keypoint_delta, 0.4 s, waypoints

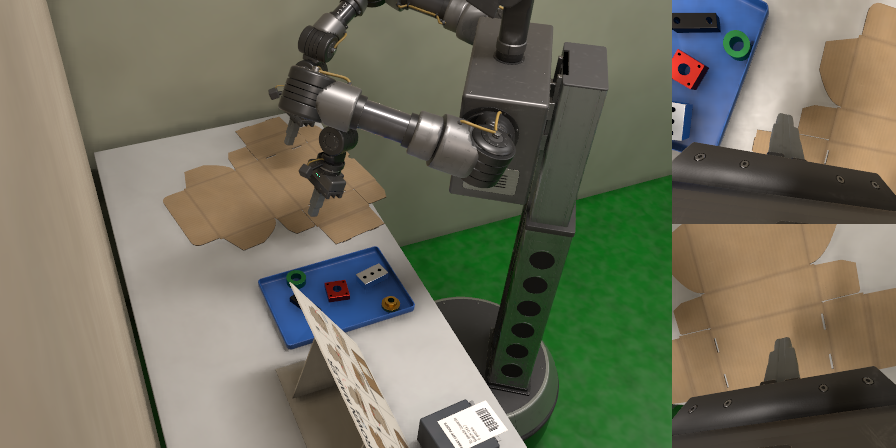R -115 1266 1726, -29 94 -18, -53 0 85, 0. L -42 1267 1432, -29 94 -18, -53 0 85, 0. Base. Camera 1370, 1 68 74, 100 -1 0

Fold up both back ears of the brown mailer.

R443510552482493496482492496 L488561529510503498515501491 B500500500
